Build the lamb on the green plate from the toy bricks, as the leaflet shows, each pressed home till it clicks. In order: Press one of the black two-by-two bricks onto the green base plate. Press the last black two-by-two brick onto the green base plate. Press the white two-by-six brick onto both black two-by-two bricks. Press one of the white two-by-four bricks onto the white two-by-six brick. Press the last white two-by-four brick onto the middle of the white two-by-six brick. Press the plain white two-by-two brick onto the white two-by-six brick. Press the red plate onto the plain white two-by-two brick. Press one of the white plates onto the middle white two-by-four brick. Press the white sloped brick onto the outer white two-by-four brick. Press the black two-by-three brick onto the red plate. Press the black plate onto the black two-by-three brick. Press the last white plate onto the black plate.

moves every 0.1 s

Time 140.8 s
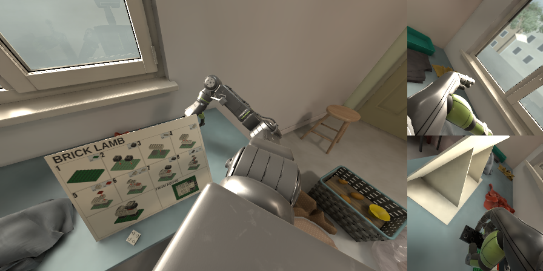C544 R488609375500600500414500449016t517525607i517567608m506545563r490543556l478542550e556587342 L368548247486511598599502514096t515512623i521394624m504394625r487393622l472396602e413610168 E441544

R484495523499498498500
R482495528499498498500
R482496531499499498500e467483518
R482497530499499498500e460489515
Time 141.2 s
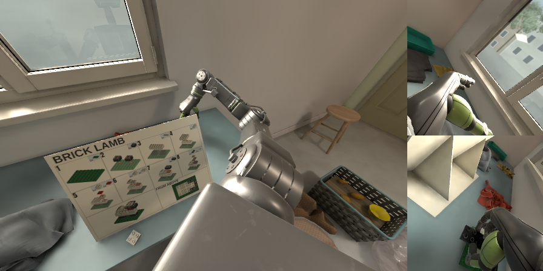C544 R482608384503600498415501447016t517525607i517567608m506545563r490543556l478542550e544579349 L368548247486512598599502514096t515512623i521394624m504394625r487393622l472396602e413610168 E441544

R482497529500499498500e455492512
R482499527500498499500
R486501522500498499500
R490501515
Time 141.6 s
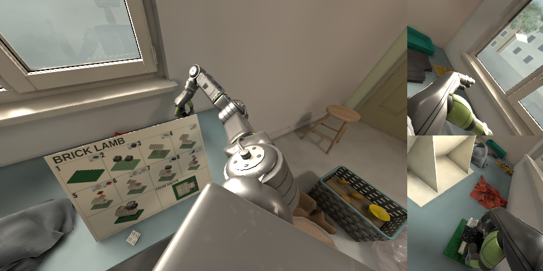C544 R475608398506600495416502445016t517525607i517567608m506545563r490543556l478542550e525575354 L368548247486512598599502514096t515512623i521394624m504394625r487393622l472396602e413610168 E441544

R494500509501499499500
R497499504
R499498501
hold
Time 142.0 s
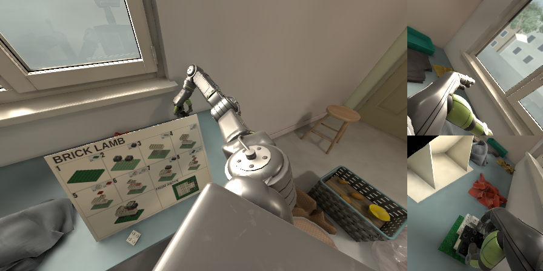C544 R473609401507600496417503445016t517525607i517567608m506545563r490543556l478542550e520572354 L368548247486512598599502514096t515512623i521394624m504394625r487393622l472396602e413610168 E441544

hold
hold
hold
Re505494502
Re508490503
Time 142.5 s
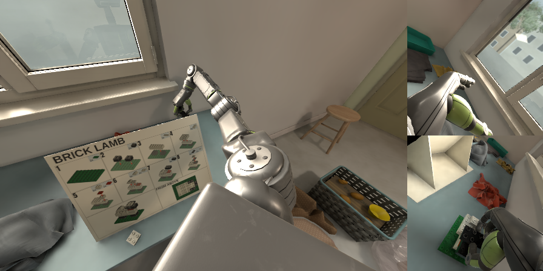C544 R473609401507600496417503445016t517525607i517567608m506545563r490543556l478542550e521571355 L368548247486512598599502514096t515512623i521394624m504394625r487393622l472396602e413610168 E441544

Re508490502
Re506489503
Re505489503
R500499499e503491502
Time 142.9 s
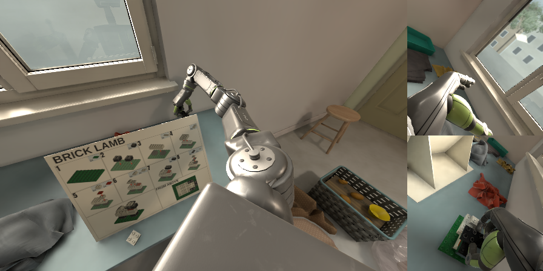C544 R473609401507600496417504445016t517525607i517567608m506545563r490543556l478542550e523566356 L368548247486512598599502514096t515512623i521394624m504394625r487393622l472396602e413610168 E441544

Re503490502
Re504490501
Re502491502
R501498498500500500500e502490502
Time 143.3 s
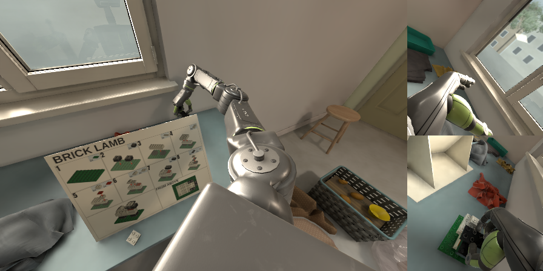C544 R473609401507600496417504445016t517525607i517567608m506545563r490543556l478542550e525562356 L368548247486512598599502514096t515512623i521394624m504394625r487393622l472396602e413610168 E441544

Re502489502
R500498499e501489501
Re499492501
Re499492501
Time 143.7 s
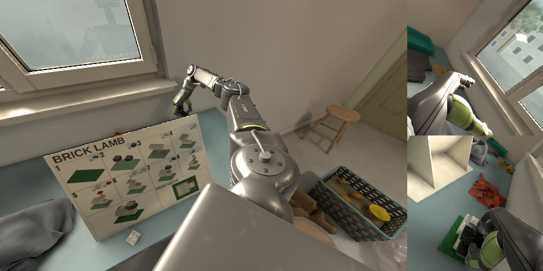C544 R473609401507600496417504445016t517525607i517567608m506545563r490543556l478542550e526558356 L368548247486512598599502514096t515512623i521394624m504394625r487393622l472396602e413610168 E441544

Re500490501
Re500489501
Re499491501
Rt501506496i501492497e497490500 Le501499499
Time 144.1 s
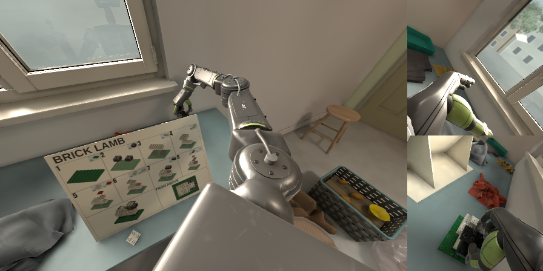C544 R473609401507600496417503445016t517525607i517567608m506545563r490543556l478542550e525554357 L368548247486512598599502514096t515512623i521394624m504394625r487393622l472396602e414610168 E441544

hold
Re496491499
Re496489500
R501498499e496490500
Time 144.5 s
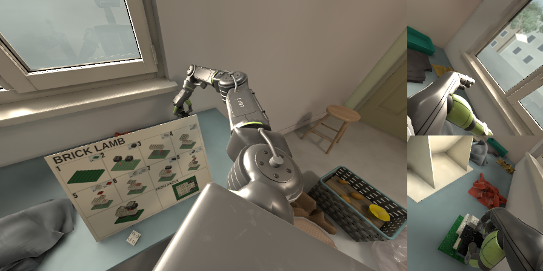C544 R473609401507600496417503445016t518525607i517567609m506545563r490543556l478542550e524550356 L368549247486512598599502514096t515512623i521394624m504394625r487393622l472396602e414610167 E441544

Re497492499
hold
hold
hold
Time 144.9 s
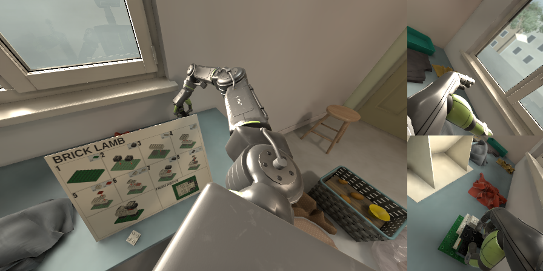C544 R473609401507600496417503445016t518525607i517567609m506545563r490543556l478542550e524547356 L368548247486512598599502514096t515512623i521394624m504394625r487393622l472396602e413610168 E441544

R504501499498501500500
R506504500
R504504500498501500500
R501503499e499508500
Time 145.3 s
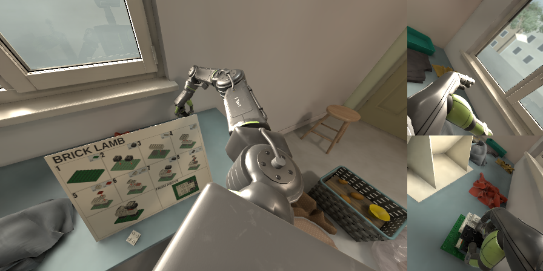C544 R474610401506600493416502446016t518525607i517567609m506545563r490543556l478542550e523549356 L368548247486512598599502514096t515512623i521394624m504394625r487393622l472396602e413610168 E441544

hold
R500500498
R499500498
R500501499t499506497
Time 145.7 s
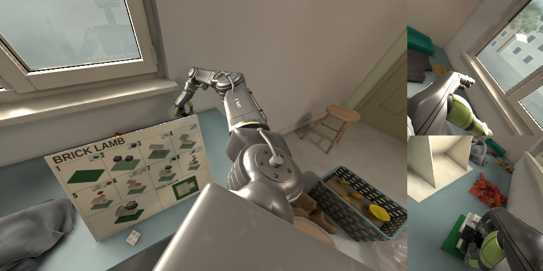C544 R474612401507600493416502446016t518525607i517567609m506545563r490543556l478542550e523551357 L368548247486512598599502514096t515512623i521394624m504394625r487393622l472396602e413610167 E441544

Re501505500
R501500499
hold
hold
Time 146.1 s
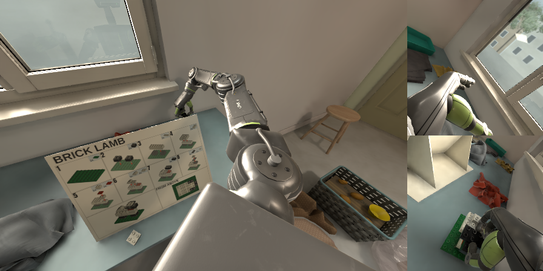C544 R474612401506600493416502446016t517525607i517567609m506545563r490543556l478542550e523552357 L368548247486512598599502514096t515512623i521394624m504394625r487393622l472396602e413610168 E441544

R501503499t499509496i502488494m500500501r500500501l500499501
R501506499t500513495i503484492
R501509499
R501512499m500500499r500501499e501509500 Le500501500
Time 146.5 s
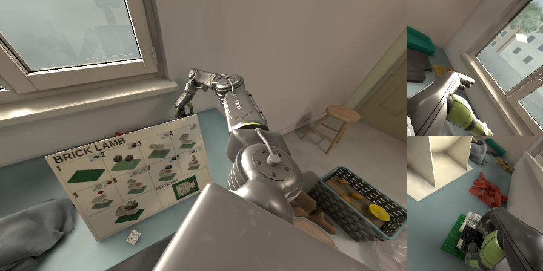C544 R474613402506600493416501446016t517525606i517567608m506545564r490543557l478541551e522553357 L368548247486511598599502514096t515512623i521394624m504394625r487393622l472396602e413610168 E441544

R501511499l500501500
hold
R501505499
R501499499
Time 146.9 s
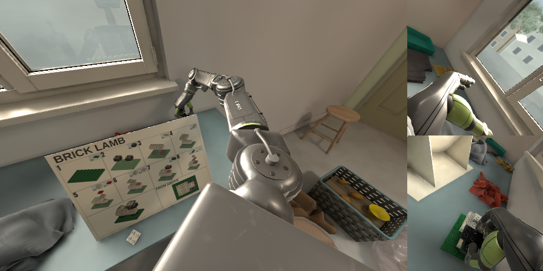C544 R474613402506600493416502446016t517525607i517567608m506545563r490543556l478542551e523554357 L368548247486511598599502514096t515512623i521394624m504394625r487393622l472396602e413610168 E441544

R501498499
Rt501514494
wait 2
R501498498t500508498i501492497
R501497499t499500500i500499500
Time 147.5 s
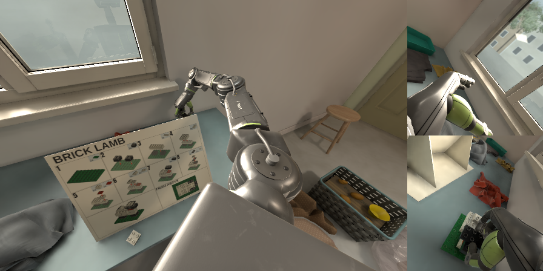C544 R474613401507600493416502446016t518525607i517567608m506545563r490543556l478542551e523554357 L368548247486512598599502514096t515512623i521394624m504394625r487393622l472396602e413610168 E441544

R500497499t500498500i500502500
R500495498501500501500t500495501i500505500
R501488497504500502500t500491501i499511499m500499503r500499502l500500501
R502482494506500504500t498494499i499508499m500499506r500498505l501497503
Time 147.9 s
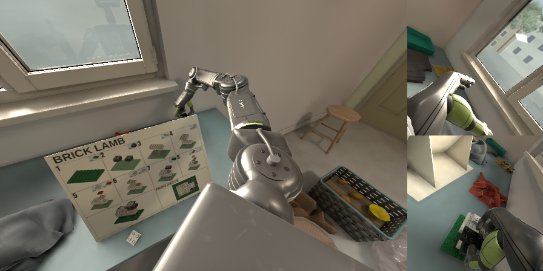C544 R474611401506600495416502446024t517520608i517572608m506545563r490543556l478542551e527552356 L368548247486512598599502514096t515512623i521394624m504394625r487393622l472396602e414610167 E441544

R506480485508500505500r500499504l501498503
R509482477509499506500t499500499m500500506r500497504l501498505
R508485477508499506500m500500506r500498504
R506490481506500505500l500499504
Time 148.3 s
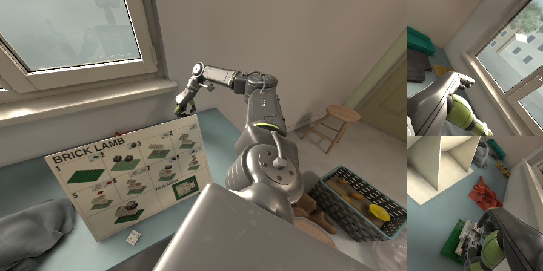C544 R477604394497600508416502446028t516517607i516577607m506544571r490540562l478539557e546551353 L368548247486511598599502514096t515512623i521394624m504394625r487393622l472396602e413610168 E441544

R503494488504500503500r500500502l500500502
Rr500500502l500500502
hold
Rr500500502
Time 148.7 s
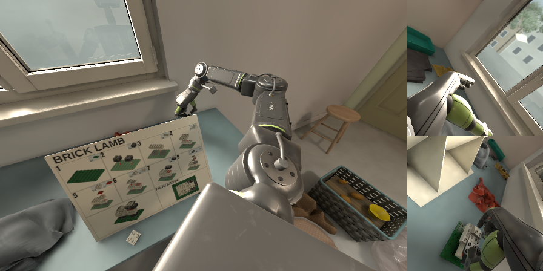C544 R477602392495599512416502446028t516517607i516577607m506544574r490540565l478539559e552551351 L368548247486512598599502514096t515512623i521394624m504394625r487393622l472396602e413610168 E441544

hold
hold
Rm500500501
R501500499
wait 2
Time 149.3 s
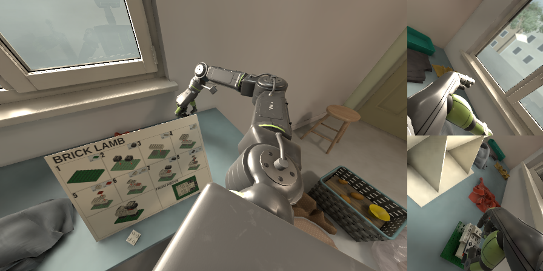C544 R478603392495599511416502446028t516517607i516577607m506544574r490540566l478539560e552551351 L368548247486512598599502514096t515512623i521394624m504394625r487393622l472396602e413610168 E441544

hold
R500497498 L500498499
R500493498e499493500 L500494499e500495501
R500486499e499486500 L500487498e500488500
R500479499500500500500e499481500 L500480498e500481500
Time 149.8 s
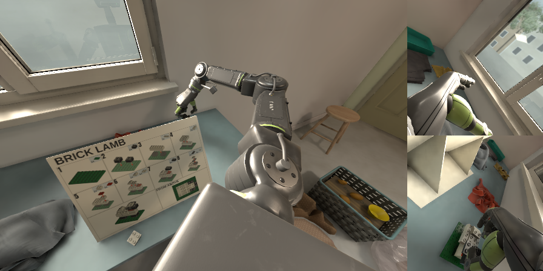C544 R478602392495599511416502446028t516517607i516577607m506544574r490540566l478539560e552551351 L368548247486511598599502514096t515512623i521394624m504394625r487393622l472396602e413610168 E441544

R500475499e499479500 L500476499e498477501
R500472499e499478500 L500473499e496475502
R500475499e500479500 L500475498e498477501
R500477499e500479500 L500477498e499478500
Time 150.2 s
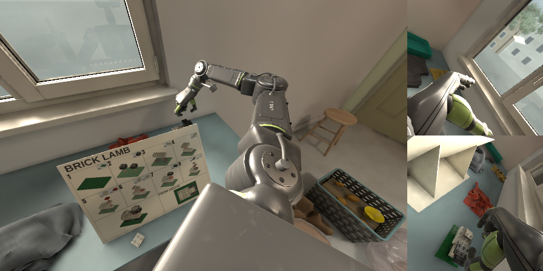C544 R478601392495599511416502446028t516517607i516577607m506544574r490540566l478539560e552551351 L368546247486512598599502514096t515512623i521394624m504394625r487393622l472396602e412609168 E441544

R501479499e500479500 L501480499e501480500
R500478498e500479500 L501479499e500480500
R500478498e500479500 L501478498e500480500
R500479498e500480500 L500479498e501480500
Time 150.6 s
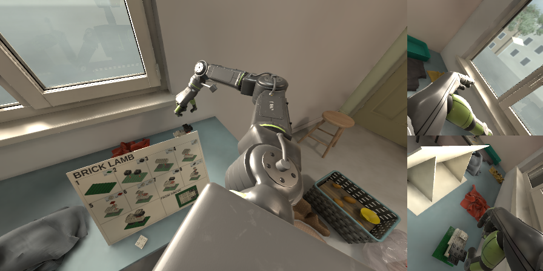C544 R478601392495599511416502446028t516517607i516577607m506544574r490540566l478539560e552551351 L368546247486512598599502514096t515512623i521394624m504394625r487393622l472396602e412609168 E441544

R501477499e500479500 L500479498e501479500
R501477499e500478500 L500478498e500479500
R500478499e500479500 L501479498e500480500
R500481498e499481500 L501482498e502482500
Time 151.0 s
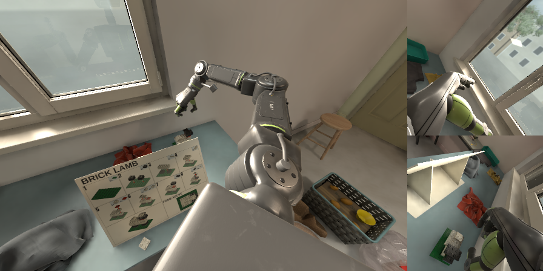C544 R478601392495599511416502446028t516517607i516577607m506544574r490540566l478539560e552551351 L368546247486512598599502514096t515512623i521394624m504394625r487393622l472396602e412609168 E441544

R501486498e499481500 L500487499e506485498
R501493499 L500493499
hold
hold
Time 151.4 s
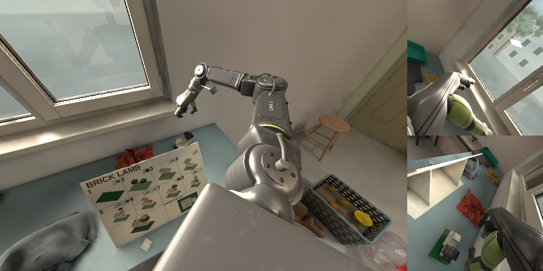C544 R478603392495599511416502446028t516517607i516577607m506544574r490540566l478539560e552551351 L368549247486512598599502514096t515512623i521394624m504394625r487393622l472396602e414610167 E441544

hold
R500497498 L501498498
hold
R494495497
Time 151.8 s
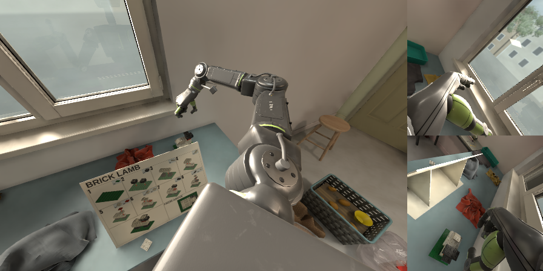C544 R478602391495599511416502446028t516517607i516577607m506544574r490540566l478539560e552551351 L368548247486512598599502514096t515512623i521394624m504394625r487393622l472396602e413610168 E441544

R486491496
R477486490500498500500
R470484483500496500500
R468483474500494500500
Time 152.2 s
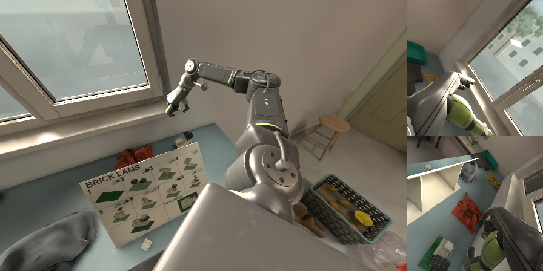C544 R468598388495599511418502443028t516517607i516577607m506544574r490540566l478539560e546549353 L368548247486512598599502514096t515512623i521394624m504394625r487393622l472396602e413610167 E441544

R469483467500493500500
R472484460500493501500
R476486456501494501500
R480488454500495500500e496492500
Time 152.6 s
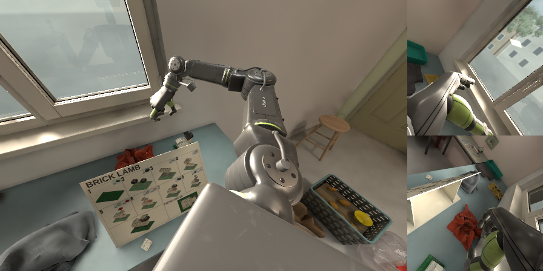C544 R456592372493599511424502435028t516517607i516577607m506544574r490540566l478539560e543547354 L368548247486512598599502514096t515512623i521394624m504394625r487393622l472396602e414610168 E441544

R482490452500495500500
R485493451500495501500
R488495450500495501500
R490497449499496500500
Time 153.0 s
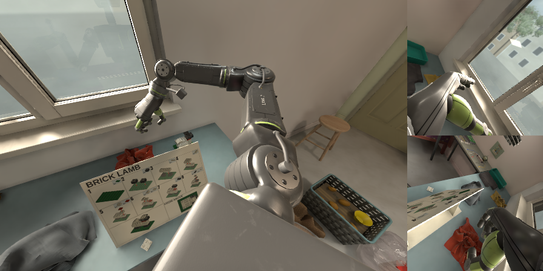C544 R448589349492599510429502429028t516517607i516577607m506544574r490540566l478539560e541545354 L368548247486512598599502514096t515512623i521394624m504394625r487393622l472396602e414610168 E441544

R492499449499496500500
R493501449500496500500
R495503449500496501500e489494501
R496506449499495501500e488492501
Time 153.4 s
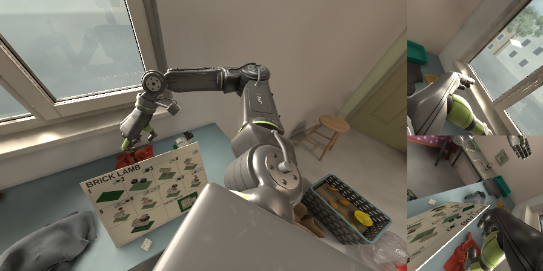C544 R445590327491599510434501425028t516517607i516577607m506544574r490540566l478539560e537544355 L368548247486512598599502514096t515512623i521394624m504394625r487393622l472396602e414610168 E441544

R498507449499495500500
R499510450500496500500
R500513450500496501500
R501517452500496501500
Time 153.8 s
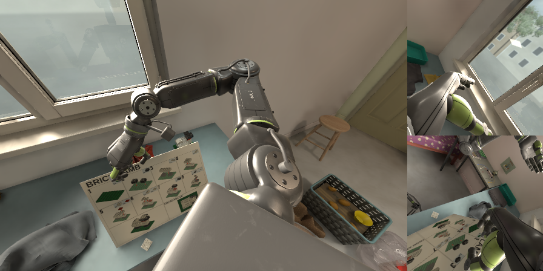C544 R444595305490599509439501421028t516517607i516577607m506544574r490540566l478539560e529541356 L368548247486512598599502514096t515512623i521394624m504394625r487393622l472396602e414610168 E441544

R501520454499495500500
R502523455499495500500e467496499
R503526457500495501500
R503530460500495501500
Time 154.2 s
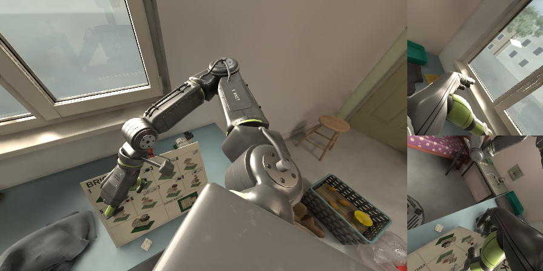C544 R445607286490599508445501417028t516517607i516577607m506544574r490540566l478539560e515540355 L368548247486512598599502514096t515512623i521394624m504394625r487393622l472396602e414610168 E441544

R504534463499495500500
R504538468499495501500
R503541473500495501500
R503544479500495501500
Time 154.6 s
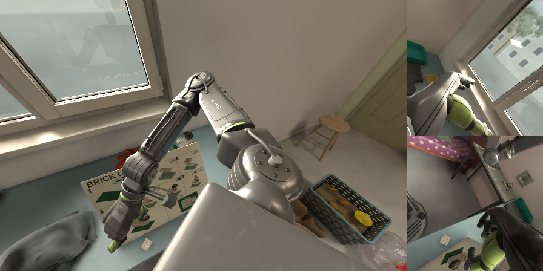C544 R446624273489599507452501413028t516517607i516577607m506544574r490540566l478539560e499549353 L368548247486512598599502514096t515512623i521394624m504394625r487393622l472396602e414610168 E441544

R502546484500495501500
R501548489500494501500e484533492
R501549494500494501500
R501546499500494501500
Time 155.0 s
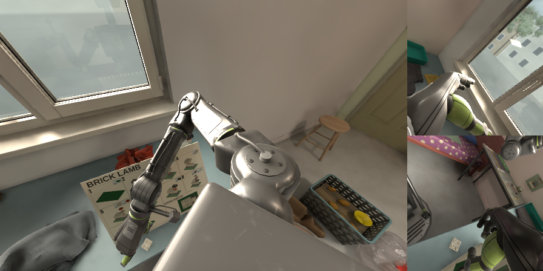C544 R446644269488599506458501409028t516517607i516577607m506544574r490540566l478539560e492564349 L369549247486511598599502514096t515512623i521394624m504394625r487393622l472396602e414610168 E441544

R501541501499495501500
R500531502500497501500
R501522501
R501512500500499500500
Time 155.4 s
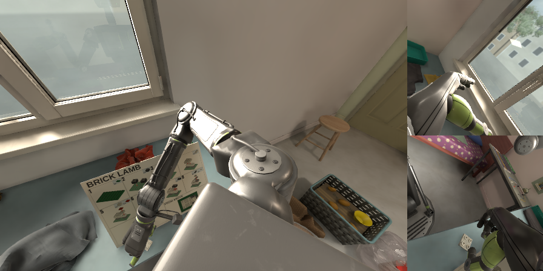C544 R446659269487599506463501407028t516517607i516577607m506544574r490540566l478539560e490573347 L369549247486511598599502514096t515512623i521394624m504394625r487393622l472396602e414610168 E441544

hold
hold
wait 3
R501499501
hold
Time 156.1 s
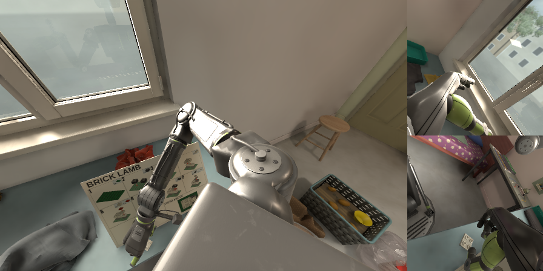C544 R446659270487599505464500407028t516517607i516577607m506544574r490540566l478539560e490573347 L369549247486511598599502514096t515512623i521394624m504394625r487393622l472396602e414610168 E441544

hold
R497506500500501500500
R493513500500502501500
R494519500
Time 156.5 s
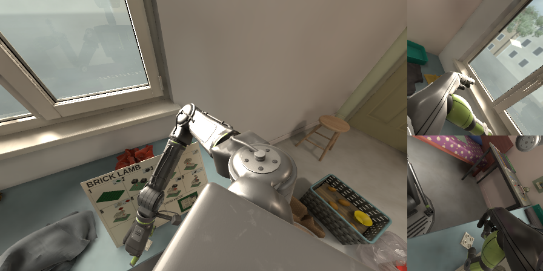C544 R445661270488599506463500407028t516517607i516577607m506544574r490540566l478539560e489575346 L369549247486511598599502514096t515512623i521394624m504394625r487393622l472396602e414610168 E441544

R497522500499502500500
R499519500
R501512500500501501500
R501506500
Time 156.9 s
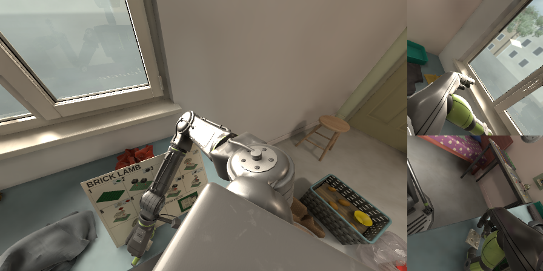C544 R443670270487599505460500408028t516517607i516577607m506544574r490540566l478539560e490581344 L369549247486511598599502514096t515512623i521394624m504394625r487393622l472396602e414610168 E441544

hold
R501499499
hold
R501499500
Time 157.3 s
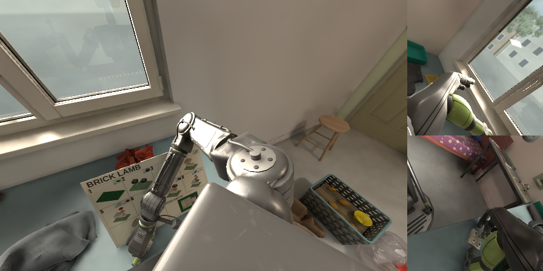C544 R443671270487599505460500408028t516517607i516577607m506544574r490540566l478539560e490582344 L369549247486511598599502514096t515512623i521394624m504394625r487393622l472396602e414610168 E441544

hold
R501501500
hold
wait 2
Rt501506500i500495501
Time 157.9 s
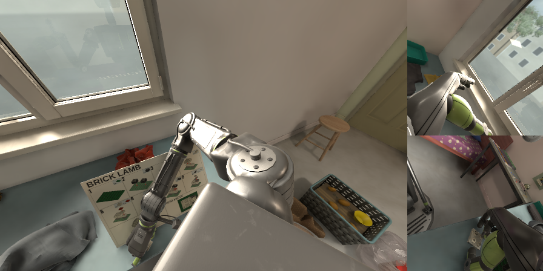C544 R443671270487599505460500408028t516517607i516576607m506544574r490540566l478539560e490582344 L369549247486511598599502514096t515512623i521394624m504394625r487393622l472396602e414610168 E441544

hold
hold
Ri501495500
R501500501i500495500
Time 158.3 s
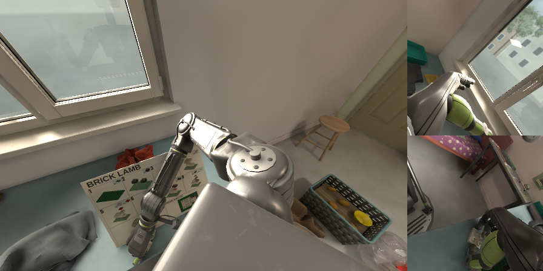C544 R443671270487599505460499408019t517523607i517570608m506544574r490540566l478539560e490582344 L368549247486511598599502514096t515512623i521394624m504394625r487393622l472396602e414610168 E441544

Rt500499500i501495500
Rt500496499i501495500
Ri501495500
Ri500495501
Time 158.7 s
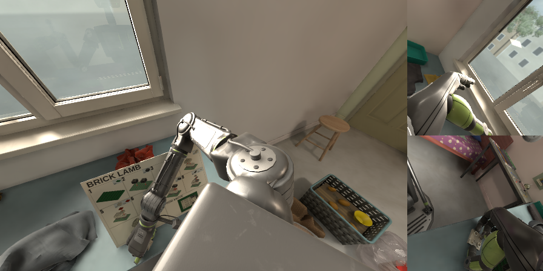C544 R443671270487599505460500408020t517519606i518564607m506544574r490540566l478539560e490582344 L368549247486511598599502514096t515512623i521394624m504394625r487393622l472396602e414610168 E441544

Rt499499500i500496500
Ri499500500
Rt500502500i500499499m500500499r500501499
Rt501505499i501497498m500500497r500500497l501500498
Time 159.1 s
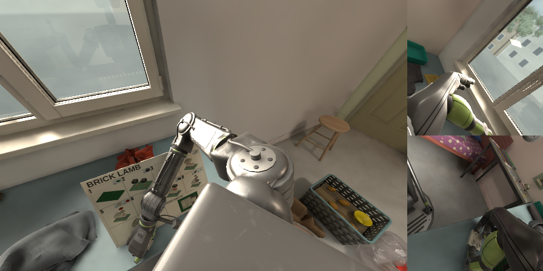C544 R443671270487599505460500408019t516520606i518563607m506544574r490540565l478539559e490582344 L368549247486511598599502514096t515512623i521394624m504394625r487393622l472396602e414610168 E441544

Rt501506499i501495498
R500497500m500500497r500500497l501501497
R501494499i501494498m500500497r500500497
R501489499m500500497r500500497l501500498
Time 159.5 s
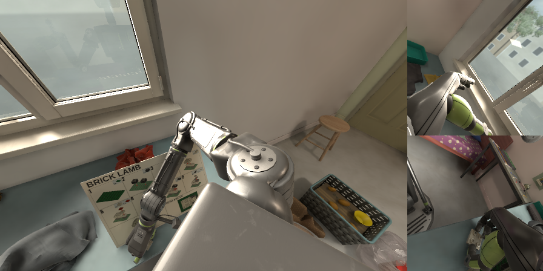C544 R443670270487599505460500408017t518522607i518564608m506544570r490540562l479540556e490581344 L369549247486511598599502514096t515512623i521394624m504394625r487393622l472396602e414610168 E441544

R501485500t499502498i501493497m500500497r500500497l500500498
R501487500t499500499i501495498m500500497r500500497l500500498
R500493500t498498499i500497499m500500497l500500498
Rr499501499l500501498
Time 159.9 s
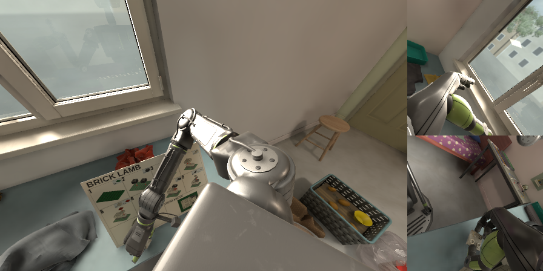C544 R443666270487599505460500408018t517521607i518563608m506544566r491540559l479540554e490578345 L369549247486511598599502514096t515512623i521394624m504394625r487393622l472396602e414610168 E441544

Rt499500499r499502500l500501499
Rt501503499i501496499m500500501l500501500
R501494499
R501485500
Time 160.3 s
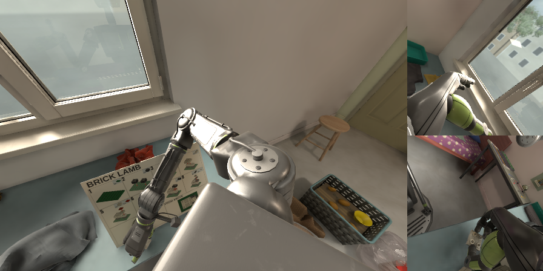C544 R443665270487599505460500408018t517521607i518563608m506544566r490542559l478541553e490578345 L369549247486511598599502514096t515512623i521394624m504394625r487393622l472396602e414610168 E441544

R501474501500501500500
R501463502500503499500i500496498e502476508
R501455504500507499500t499502499e508475510
R500450506500512499500i500495498e514477511
